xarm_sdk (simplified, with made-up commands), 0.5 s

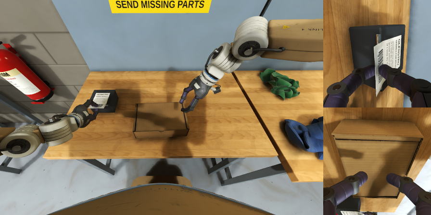R 421 -90 149, -3 42 -91, -100 -5 1, 26, tips 0 -22 146, 0 21 146. L 453 323 85, 82 1 -57, 57 1 82, 0, tips 0 10 146, 0 -7 147. Base. Head 0 53. Camera 96 1 559, 60 0 -80, 0 -100 0
right.set_servo_cartesian([420.9, -90.5, 148.9, 179.6, 25.0, -87.4])
right.set_gripper_position(175)
right.move_thumb(0.0, -21.9, 146.4)
right.move_index(0.0, 20.6, 146.4)
left.set_servo_cartesian([453.2, 322.8, 85.3, 125.1, 0.1, 91.1])
left.set_gripper_position(3)
left.move_thumb(0.0, 10.0, 145.8)
left.move_index(0.0, -7.0, 146.9)
base.move(0.0, 0.0, 0.0)
head.move(0.1, 52.6)

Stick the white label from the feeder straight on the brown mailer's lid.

right.set_servo_cartesian([420.8, -90.6, 149.0, 179.6, 25.0, -87.4])
right.set_gripper_position(177)
right.move_index(0.0, 21.0, 146.5)
left.set_servo_cartesian([452.9, 318.7, 150.8, 125.3, 0.2, 90.0])
left.set_gripper_position(0)
left.move_thumb(0.0, -3.2, 141.4)
left.move_index(0.0, 7.4, 138.6)
